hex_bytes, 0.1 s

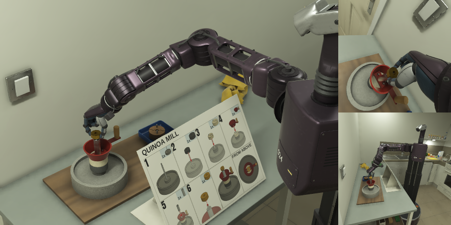R -216 976 1304, 1 100 -1, -92 1 39, 14, tips 12 21 104, 13 59 105, 6 37 54, -8 34 48, -18 34 44. Base. Camera 1175, 0 57 82, 100 -1 0

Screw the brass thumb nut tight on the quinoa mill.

80180C7FF813812A9CFFE8008008008008008008008008007F48097F7800800800800800800
